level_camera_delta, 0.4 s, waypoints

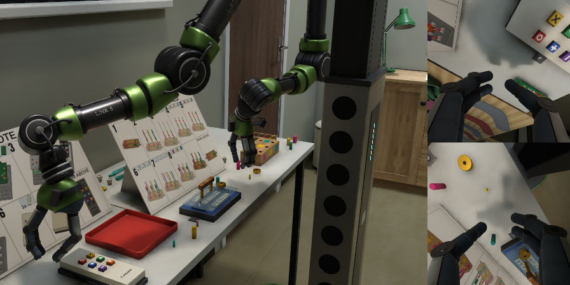R 90 522 1403, 1 100 0, 51 -1 -86, 38, tips 0 -28 146, 12 27 147, -12 27 147. L -326 510 838, -22 94 -27, 98 21 -6, 18, tips 0 18 146, 12 -17 147, -12 -16 146. Base. Camera 604, 0 31 95, 100 -1 0

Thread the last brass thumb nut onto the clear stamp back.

R556524595500463501501t500500500i500500500m500500500 L500500500500500500501t500499499i500500500m500500500 B500500500
